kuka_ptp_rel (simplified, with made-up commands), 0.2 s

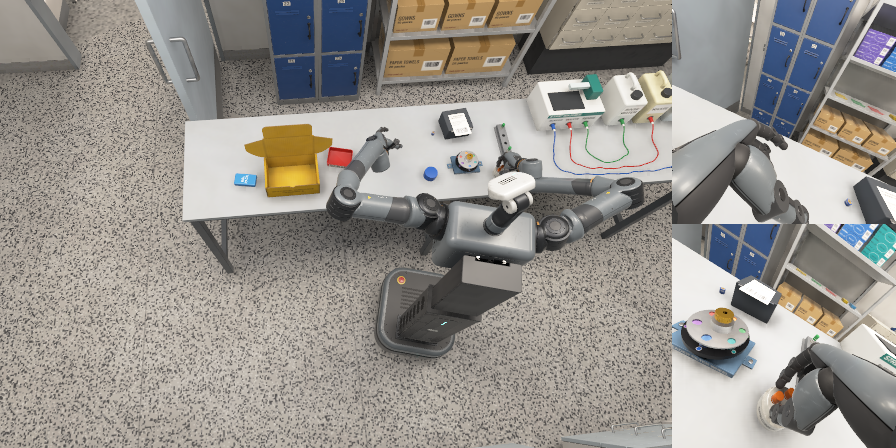R joints 87 76 -122 124 18 -33 104, 528 -166 953, -1 10 -99, 99 17 1, 11, tips 17 27 123, 25 65 125, 6 44 74, -13 40 67. L joints 77 125 -97 132 -137 17 -46, 490 344 1099, 55 -59 -59, -67 -74 11, 53, tips 17 1 123, 28 -93 125, 6 -44 75, -13 -40 67. Torso joints 738. Base. Camera -555 451 2639, 38 3 -93, 17 -98 3

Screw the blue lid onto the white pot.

R: PTP_REL {A1 2.36, A2 1.35, A3 -0.41, A4 1.76, A5 2.79, A6 -0.39, A7 -1.98}
R: GRIP(13.5)
R: SET_thumb({thumb_x 0.1, thumb_y -3.2, thumb_z 0.0})
R: SET_index({index_x 0.6, index_y 3.3, index_z 0.0})
L: PTP_REL {A1 -0.02, A2 0.10, A3 -0.01, A4 0.05, A5 0.00, A6 -0.06, A7 -0.02}
L: GRIP(52.9)
